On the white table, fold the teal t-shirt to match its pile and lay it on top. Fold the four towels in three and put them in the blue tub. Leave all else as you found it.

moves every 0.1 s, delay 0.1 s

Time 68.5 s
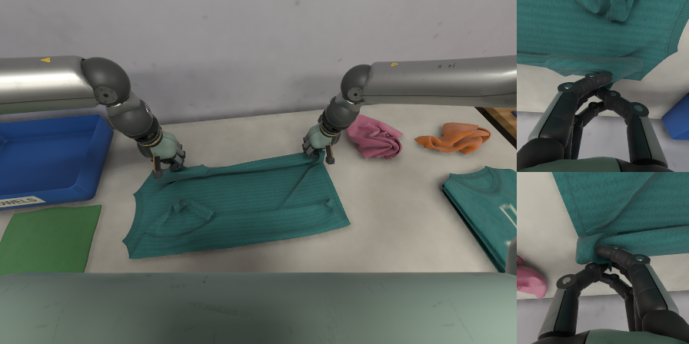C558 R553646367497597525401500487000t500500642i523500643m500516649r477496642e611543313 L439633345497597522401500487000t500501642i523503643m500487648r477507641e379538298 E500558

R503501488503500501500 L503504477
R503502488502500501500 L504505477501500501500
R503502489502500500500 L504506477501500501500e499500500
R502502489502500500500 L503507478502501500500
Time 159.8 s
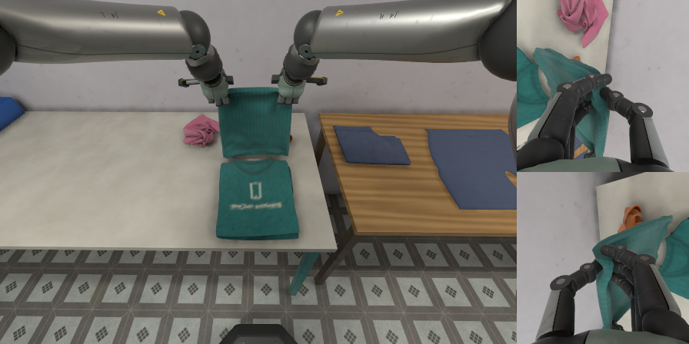C548 R527587419499568573501573432005t500492641i523505643m500515647r477509645e579515315 L473587419499568573499427568004t500504641i523503642m500482647r477490645e423515314 E500548

R501507476 L500507476
R501507474 L499507474
R501509473499500500500e507497496 L500509473499500500500e493498497
R501511474 L500510474e495498497
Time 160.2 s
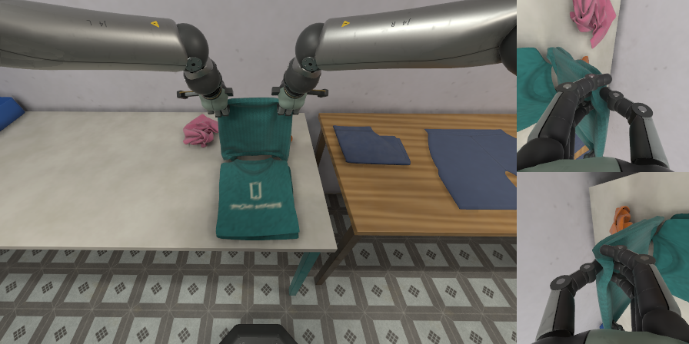C548 R527591410499569573501573431005t500492641i523505643m500515647r477509645e583514314 L473591409499569573499427569004t500504641i523503642m500482647r477490645e418514313 E500548

R501511476499500500500 L500511476499499500500
R501512477498500500500 L500513477498499500500
R501513478 L501514478
R500515478 L500514478499500500500
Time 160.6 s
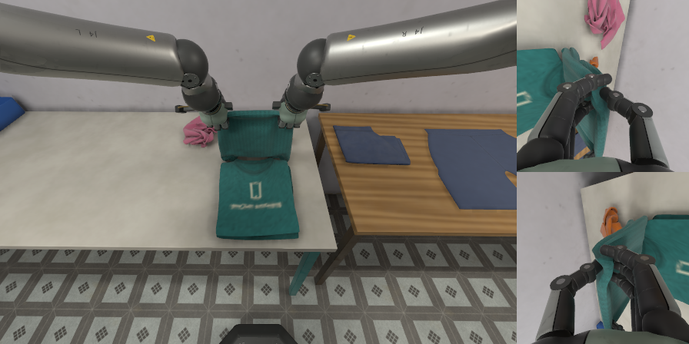C548 R527596400499570571501571430005t500492641i523505643m500515647r477509645e586514313 L473596399498570571499429570004t500504641i523503642m500482647r477491645e416514312 E500548

R500515478499500500500 L500514478498500500500
R501514479498500500500 L500514479
R501514480 L501514479499500499500
R501515479499500499500e499503502 L500515479499500500500
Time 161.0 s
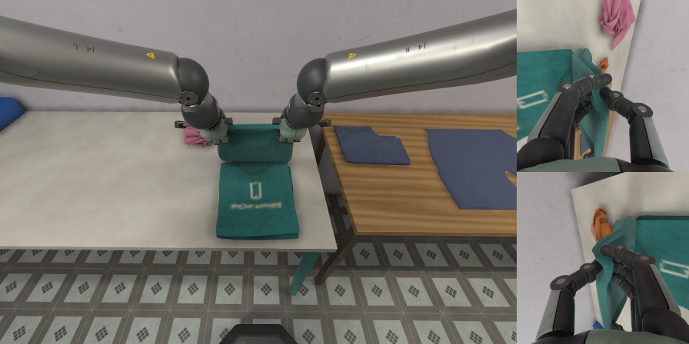C548 R527603391499571570501570429005t500492641i523505643m500515647r477509645e588515313 L473603390498572570499430572004t500504641i523503642m500482647r477491645e414516312 E500548

R501515480499500499500e498502502 L500515480499500500500
R500514481499500500500 L500514481499500500500
R500514481498500500500 L500513482499500500500e502503502
R501513482 L500513482
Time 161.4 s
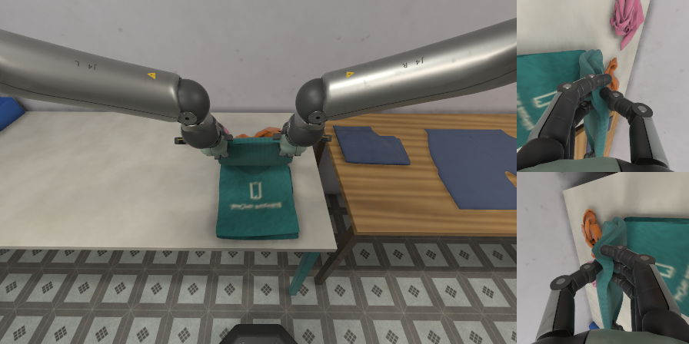C548 R527610383499573569501569427005t500492641i523505643m500515647r477509645e588517314 L474610382499573569499431573004t500504641i523503642m500482647r477491645e414517313 E500548

R501513483 L500513483499500500500
R501513483 L500513483
R500512484499500500500 L500512484
R500511485 L500511486
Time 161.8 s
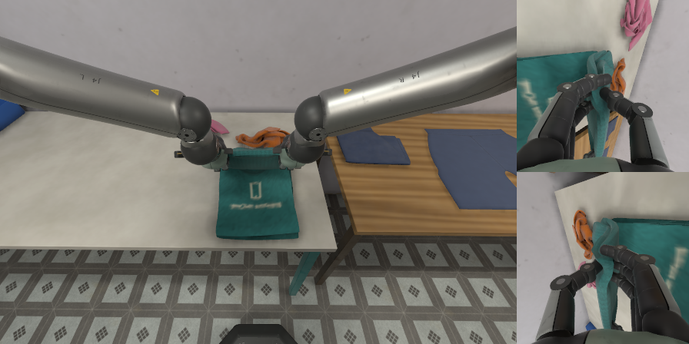C548 R528616376499573568501568427005t500492641i523505643m500515647r477509645e587519315 L474616375499573568499432573004t500504641i523503642m500482647r477491645e415519314 E500548

R501511486 L500511486499500500500
R501510488 L500510487
R500508489499500500500 L500509488
R500505492 L500505493
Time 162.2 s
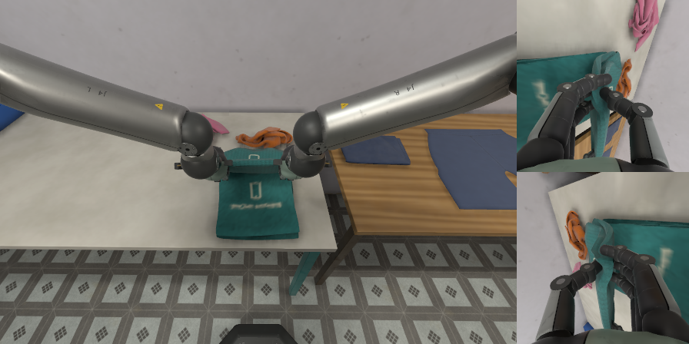C548 R528621371499574567501567426005t500492641i523505643m500515647r477509645e587521316 L474621369499574567499433574004t500504641i523503642m500482647r477491645e415522315 E500548

hold
hold
hold
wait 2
R501502495 L500503494
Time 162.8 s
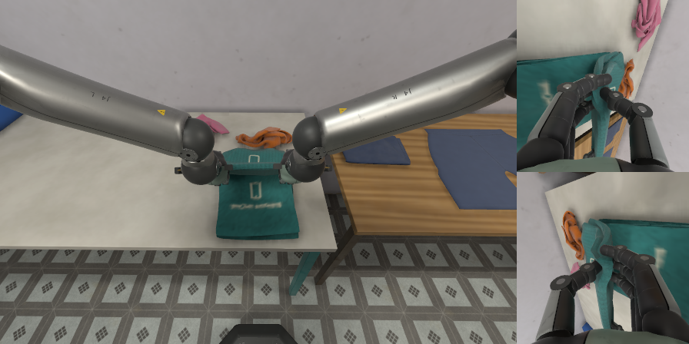C548 R528622369499575567501567425005t500492641i523505643m500515647r477509645e586521316 L474622369499574567499433574004t500504641i523503642m500482647r477491645e416522315 E500548

R501506490e497502502 L500507489
R500510487e495503503 L500509487499500500500
R500510486 L500509486
R500511484499500500500 L500511485
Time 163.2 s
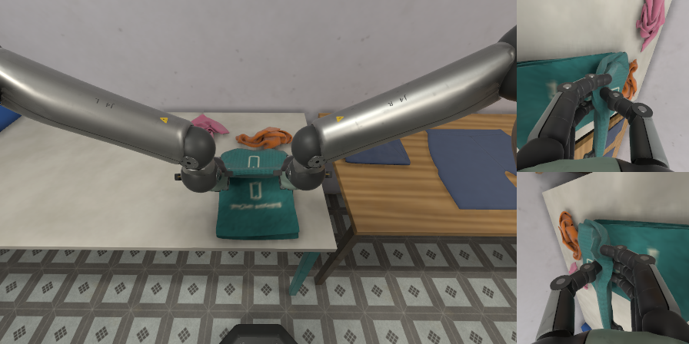C548 R528626365499575567501567426005t500492641i523505643m500515647r477509645e585523317 L474626364499575566499434575004t500504641i523503642m500482647r477491645e417524317 E500548

R501512484 L500512484499499500500e507504504
R501513483499500500500 L500513483e508506505
R501513482499500500500 L501513482499500500500e501514505
R501513482 L500513482e498523506
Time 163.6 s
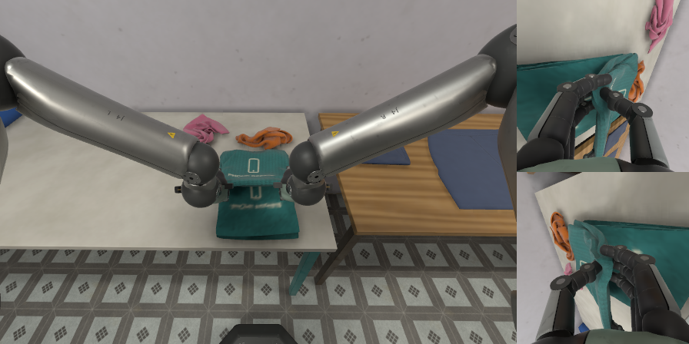C548 R528632358499576565501565424005t500492641i523505643m500515647r477509645e582526319 L474632357499576565499435576004t500504641i523503642m500482647r477491645e419527319 E500548

R500514481499500499500e498517506 L499513482499500500500e500520505
R500514481e502523506 L500514482
R501514482499500500500 L501514481499500500500
R501513482499500500500 L501513481
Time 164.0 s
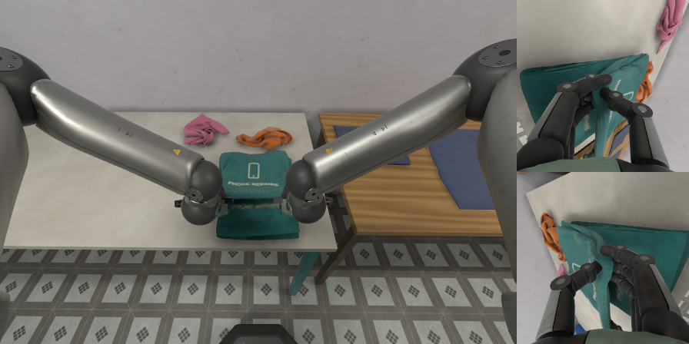C548 R528638351499577564502564423005t500493641i523505643m500515647r477509645e582533321 L474638349499577564499436577004t500504641i523503642m500482647r477491645e421534321 E500548

R501513481499500500500 L500513482499500500500
R500513483499500500500 L500513483
R500513483 L500512483499500500500
R501511484499500500500 L500511484
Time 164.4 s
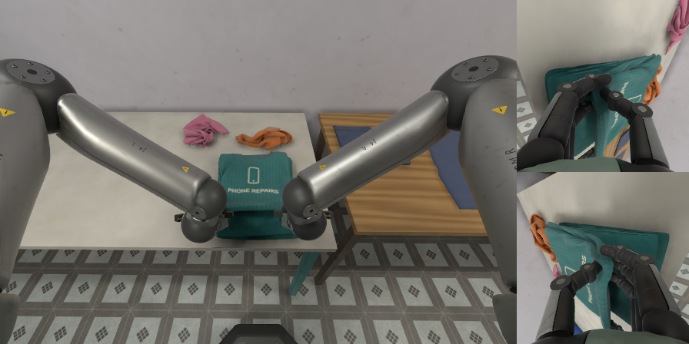C548 R528644344499578563502563422005t500493641i523505643m500515647r477509645e578538323 L474644342499578563499437578004t500504641i523503642m500482647r477491645e425539323 E500548

R501510485 L500510485499499500500
R501509487499501500500 L501509487e513504503
R501508489 L501508489499500500500e512499502
R500504493 L500504493
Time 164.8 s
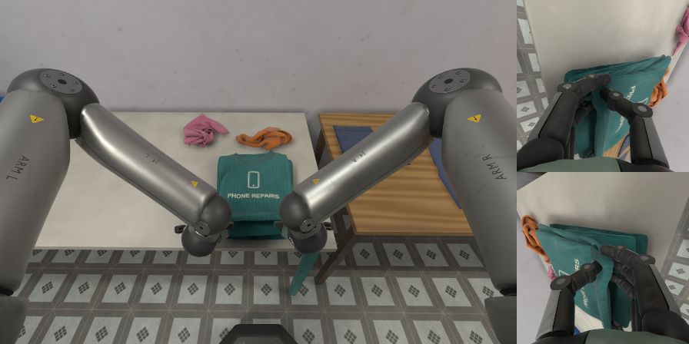C548 R528649338499579562501562421005t500493641i523505643m500515647r477509645e574542324 L474649337499579562499438579004t500504641i523503642m500482647r477491645e431541324 E500548

hold
R500499498
hold
hold
hold
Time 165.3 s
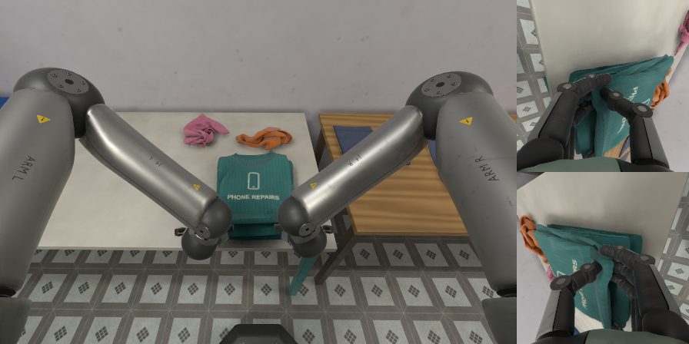C548 R528649338499579562501562421005t500493641i523505643m500515647r477509645e573543325 L474649337499579562499438579004t500504641i523503642m500482648r477491645e431541324 E500548

hold
R500500496 L500500496501500500500
R500501494501500500500 L500501493
R501501492 L500501492501500500500
R501501491502500500500 L500501492502500500500
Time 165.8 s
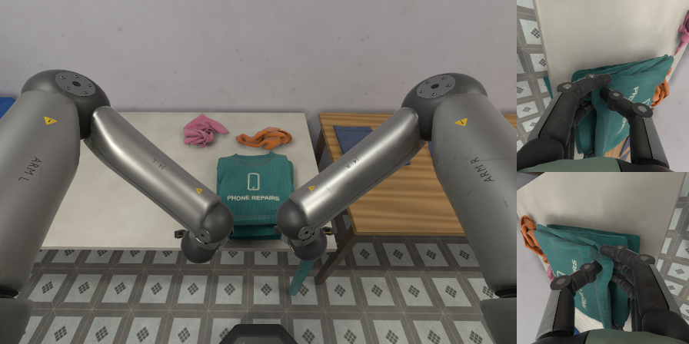C548 R528650336499578563501563422005t500493641i523505643m500515647r477509645e572544325 L474650335499578562499438578004t500504641i523503642m500482648r477491645e434542325 E500548

R501501492 L501501491502500500500e518502502
R500501493502500500500t500515492i500496499m500485495 L501501492502499500500e520498501
R500500495t500514493i500497499m500486495r500492497e491497500 L500501495t500490495i500497501m500515495r500508497e516496500
R500499496t500513494i500498499m500487495r500493497e490495500 L500500496t500501501i500490504m500510498r500501500e510496500
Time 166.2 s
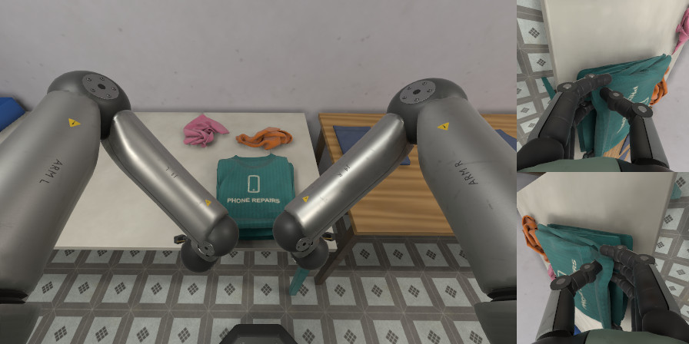C548 R528650334498576564501564424005t500492641i523505643m500515647r477509645e566545325 L474650333499576564498436576004t500504641i523503642m500482648r477490645e442542326 E500548

R500499497t500508496i500501500m500489496r500496498e496494500 Lt500510504i500484505m500504499r500496501e504496499
Rt500499501i500505502m500494498r500501500e500499500 Lt500511504i500486504r500496501
Rt500493503i500508503m500498499r500504501 Lt500511503m500504498r500497500
Rt500492503i500508503r500504501 L500499498t500508502r500498500
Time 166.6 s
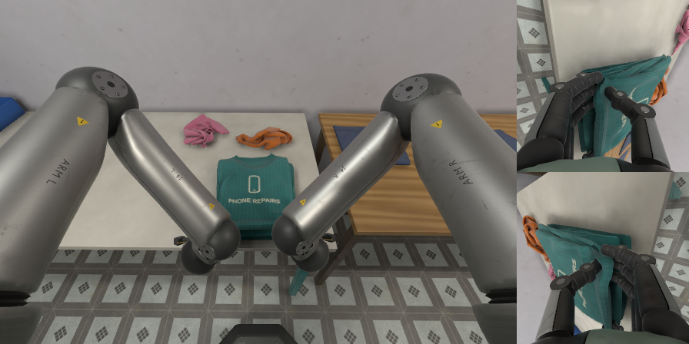C548 R528650333499576565501565424008t500490643i523509645m500515647r477512646e564544326 L474650332499576564498436576011t500514645i523488646m500485647r477486647e445541326 E500548

Rt500493502i500507502r500503501 Lt500506501m500502499r500499500
Rt500493502i500506501m500499499r500504501 Lt500504500i500498500m500499500
R500499498t500493502m500501500 Lt500501499i500497500m500497500r500498500
Rt500494501i500502500m500502500 L500499498i500497500
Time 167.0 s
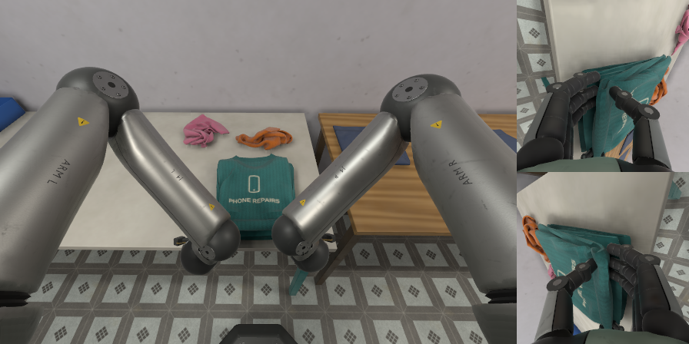C548 R528650333499576564501564424015t500482645i523516647m500515646r477515647e564544326 L474650332499576564498436576016t500519646i523486647m500486646r477485647e445541326 E500548

R500499498t500497500
Rt500500499i500501500m500502500r500502500 Li500498500m500498500r500498500
R500499498t500500499i500503500m500503500r500504500 Lt500502500i500496500m500496500r500497500
Rm500503500 L500499498i500497500
Rr500504500 Lr500497500
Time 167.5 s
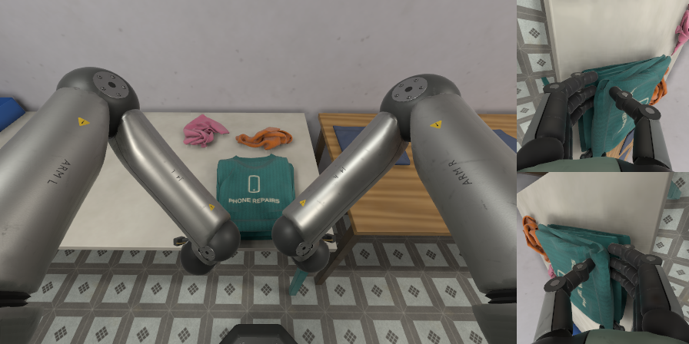C548 R528650333499576564501564424020t500480645i523517647m500518646r477518646e564544326 L474650332499576564498436576019t500519645i523482647m500482646r477483646e445541326 E500548

R499499498t500499500i500502500m500502500 Lr500497500
Rt500497500i500505500m500504500r500506500 L501499498t500504500i500497500m500496501r500494500
R500499498i500504500r500506500 Lm500495501r500494500
L500499498r500494501
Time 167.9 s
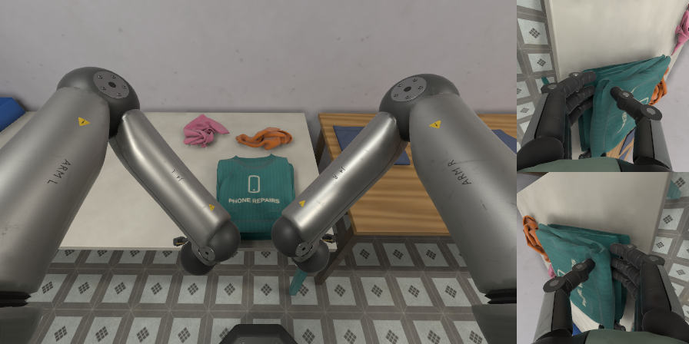C548 R528650333499576564501564424024t500478645i523521647m500521646r477521646e564544326 L474650332499576564498436576024t500522645i523480647m500480646r477480646e445541326 E500548

Ri500501500r500501500
Rr500499500 Lm500497500
Rt500498500i500501500m500502500r500499500 Lt500501500i500498500m500496500r500495501
R500499498t500497500i500503500m500503500r500501500e497496500 L500500498t500503500i500497500m500494500r500493500e503497499
R500499497t500497500e494493499 Li500497500m500494501e507494499
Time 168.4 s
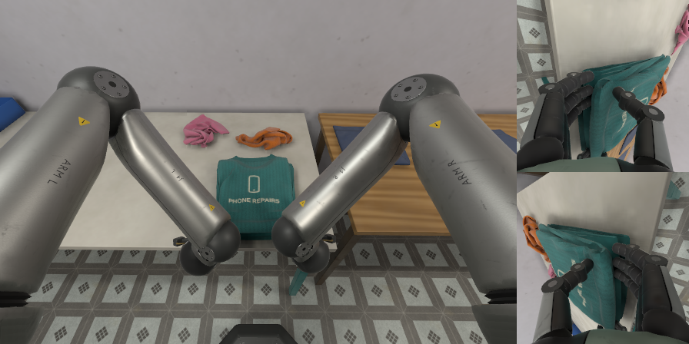C548 R528650333499576564501564424029t500476645i523523647m500523647r477524646e563543325 L474650332499576564498436576029t500524645i523478647m500477646r477477646e446541325 E500548

Ri500502500 Lm500494501r500493501
Rt500498500 Lm500494501r500494501
Rt500496500i500503500m500503500r500503500 L500500498t500503500i500497500m500492501r500493501
Lt500503500i500497500
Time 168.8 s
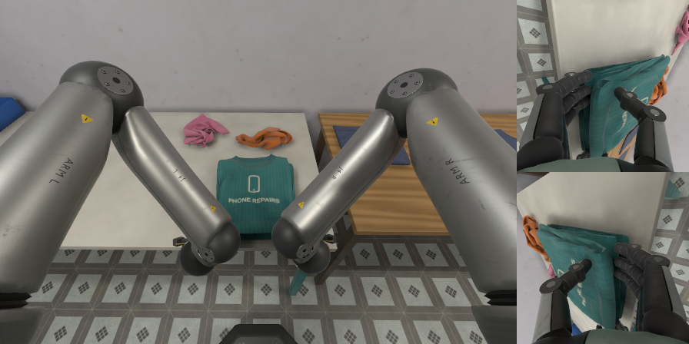C548 R528650333499576564501564424034t500473645i523525647m500525647r477525646e562542326 L474649332499577564498436577037t500527645i523475647m500473647r477472646e447539325 E500548

R499499498 Lm500495500
Lm500498500
Lm500503500r500497501
Lm500504500r500498501
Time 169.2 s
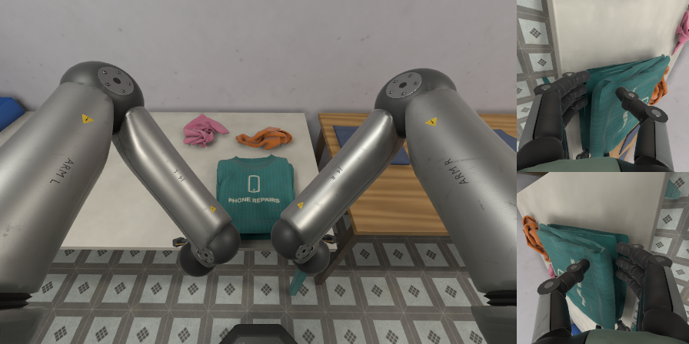C548 R528649332499576564501564424039t500470645i523528647m500528647r477528646e561542325 L474650331499577564498436577044t500529645i523472647m500467647r477468647e447539325 E500548

L501499499m500504500r500503500
Lr500505500
Lm500503499r500505499
Lm500503499
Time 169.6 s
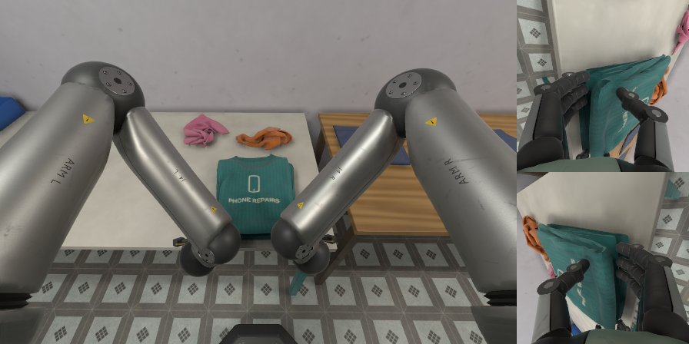C548 R528649332499576564501564424040t500470645i523528647m500528647r477528646e561542325 L474650331499577564498436577041t500529645i523472647m500470647r477469647e448539325 E500548

L500499499r500504499
Rr500501500 Lt500501500i500499500m500499500
R500496496498501500500 L500495495498499500500m500499501
R500492493495503501500i500501500m500501500 L500490492495498499500
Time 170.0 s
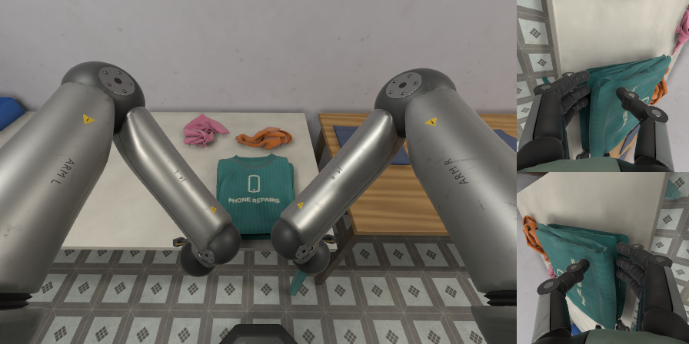C548 R528649332499577564501564423040t500470645i523528647m500528647r477528646e562541325 L474649331499577564498436577040t500530645i523472647m500472646r477471647e447538325 E500548

R501489490493504501500t500499500 L498487489494497498500m500499500r500501500
R501488489493504501500 L496485488493496498500r500499500
R502486489493504502500m500501500r500501500 L493482488493497499500t500501500i500499500
R503484489494504502500 L491480490493497499500
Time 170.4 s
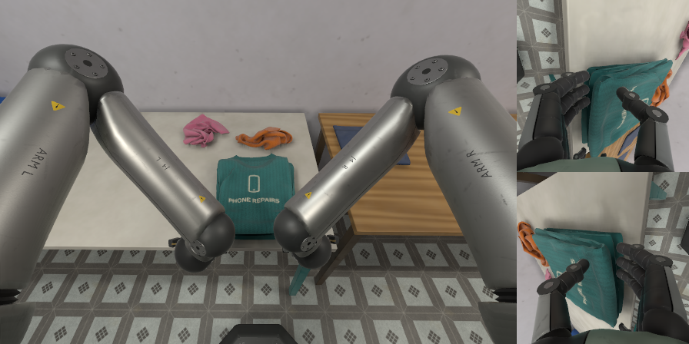C548 R529645328501583556495556418041t500470645i523529647m500529647r477528646e568535324 L473644327498583556493444582041t500530645i523472647m500471647r477472646e438530323 E500548

R505482489494504501500t500499500i500501500m500501500 L488479492493497498500r500498500
R507482490493504501500 L485480494494497498500r500499500
R507484492494503501500t500499500m500501500r500501500 L485483497495497499500t500501500i500499500m500499500r500499500e454495487
R507488495496502501500 L491488498495498499500r500499500e444529491
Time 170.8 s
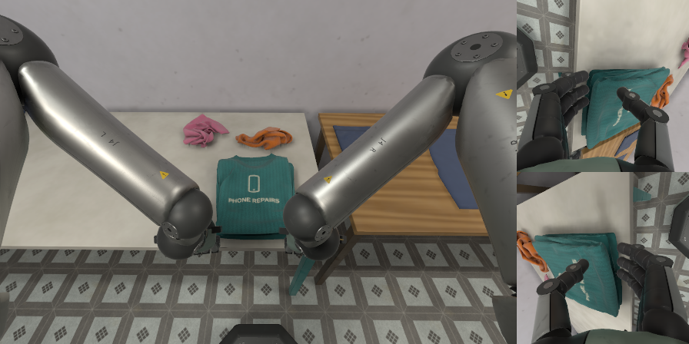C548 R531638324502588548489548413042t500469645i523529647m500529647r477529646e577528321 L467635324497588548489452587042t500531645i523471647m500471647r477471646e421523318 E500548

R507490497496502501500 L489491500496498499500e440555491
R507490497496502501500t500499500i500501500m500501500r500501500 L484491502496498500500t500501500i500499500m500499500e450541486
R511486496495503501500e525487488 L480488503496497500500e457517479
R516484496494504501500t500499500 L477485502495497499500t500501500m500499500r500499500
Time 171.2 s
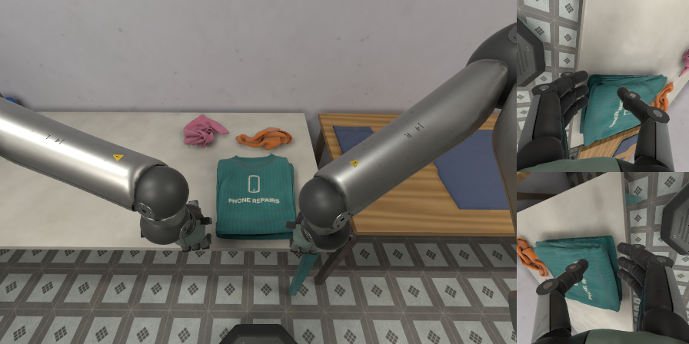C548 R535633323502591542486542411044t500469645i523530647m500530647r477530646e586523317 L461631325497591542485458590044t500531645i523470647m500470647r477470646e398539311 E500548

R518482498494504502500 L475485502494497498500e460491467
R518484499493504502500t500499500i500501500m500501500r500501500 L475486504494497498500t500501500i500499500m500499500r500499500e465482466
R519485501493504501500 L475487506494497498500e473478467
R520487503493504501500t500499500i500501500m500501500r500501500 L474489507493496499500t500501500i500499500m500499500r500499500e478482471
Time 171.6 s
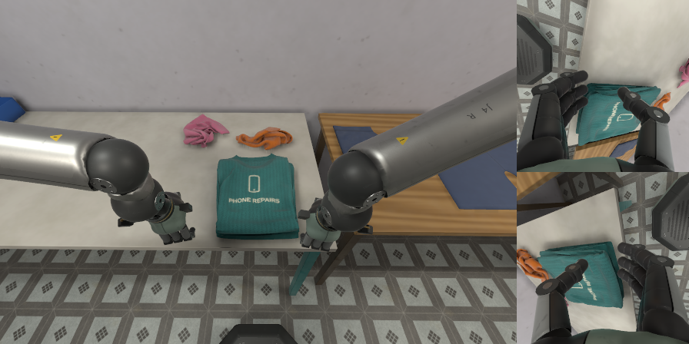C548 R542626322502594533479533408045t500468645i523531647m500531647r477531646e602519309 L450625327498594533480467592045t500532645i523469647m500469647r477469646e382532297 E500548

R519488503494504502500t500499500i500501500 L475490506493496499500e481492475
R519489503494504502500i500501500m500501500r500501500 L476491506493497498500t500501500i500499500m500499500r500499500e483500477
R518490504493504501500t500499500 L478492506494497498500t500501500
R518491505493504501500t500499500i500501500m500501500r500501500 L478493506494497499500t500502500i500499500m500499500r500499500
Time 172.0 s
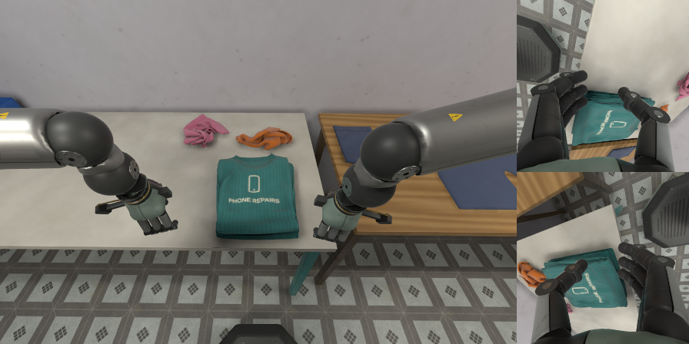C548 R551622324501597524473523407046t500467645i523531647m500531647r477531646e615519299 L439621330499597523475477594047t500533645i523469647m500468647r477469646e374531287 E500548

R516493504493504501500r500501500 L479494506494497499500e494497489
R515494504494504501500t500498500i500501500m500501500r500501500 L481495506493496499500i500499500m500499500r500499500e497492492
R514495504494504501500i500501500r500501500 L484495505493496499500e499494496
R512496503494504501500 L487496504494497499500e500498499
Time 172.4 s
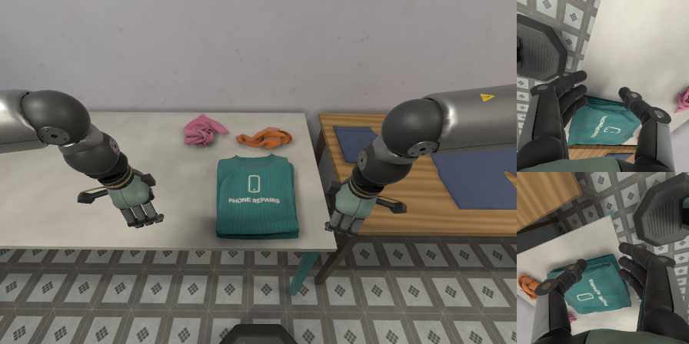C548 R557619326501599514467513406048t500466645i523532647m500532647r477532646e622520294 L430619333500599513469487594049t500534645i523468647m500468647r477468646e372529282 E500548

R507497502496502501500 L492497502
L497498500499499500500
hold
hold
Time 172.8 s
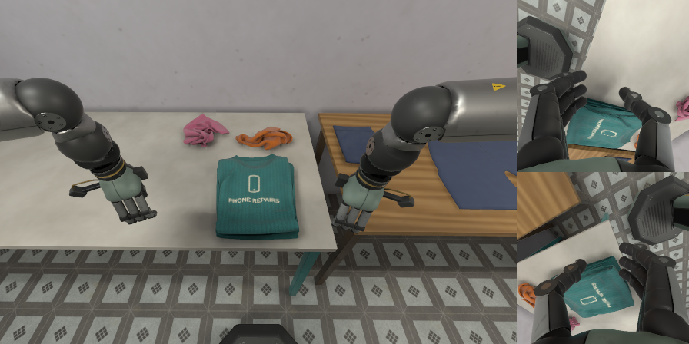C548 R560618326500600509464508407049t500465645i523532647m500532647r477533646e623520292 L427618333500600509467492594049t500534645i523468647m500468647r477468646e372529282 E500548

hold
B504503500
B512508500
B521513499
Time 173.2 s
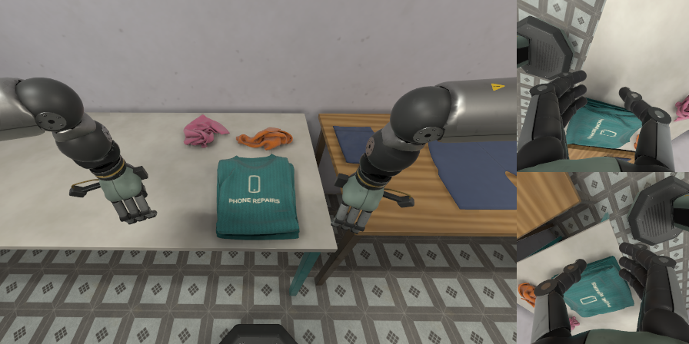C547 R560618327500600509465508407049t500465645i523533647m500532647r477533646e622520294 L427617334500600509467491594049t500534645i523468647m500468647r477468646e371529284 E500548

R497500502 B530519499
B537524499
B543528499
B548531499
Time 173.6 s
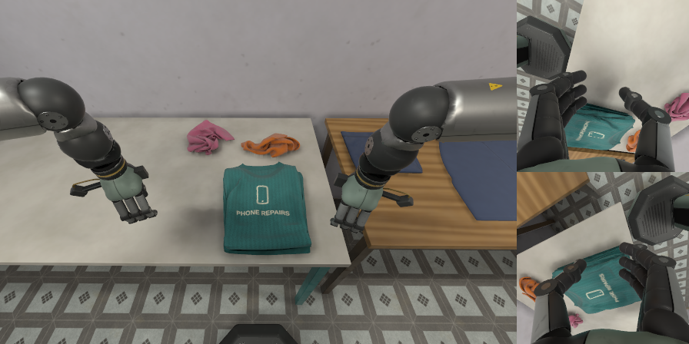C548 R560618327500600509465508407049t500465645i523533647m500532647r477533646e622520293 L427618334500600509467492594049t500534645i523468647m500468647r477468646e372529283 E500548

B551533499
B555535499
B555535499
B555535499
